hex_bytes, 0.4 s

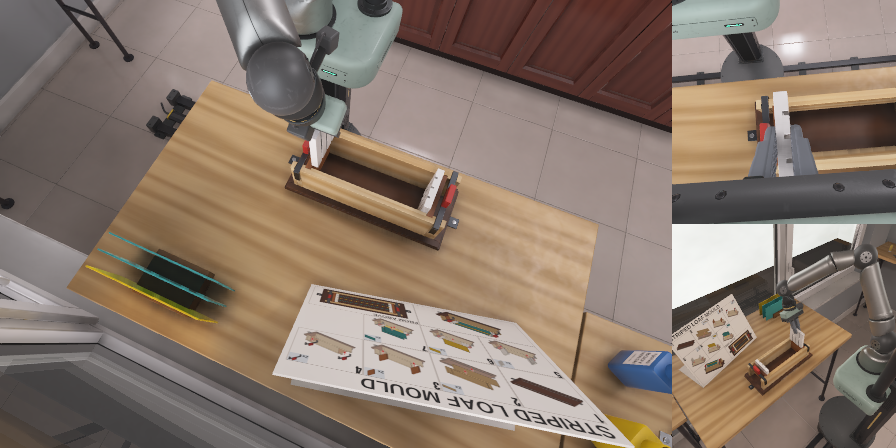R -20 507 373, 18 90 41, 92 0 -40, 13. Base. Camera 701, 1 94 33, 100 -1 0

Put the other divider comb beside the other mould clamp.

7A18028BD80681A804FF2800800800
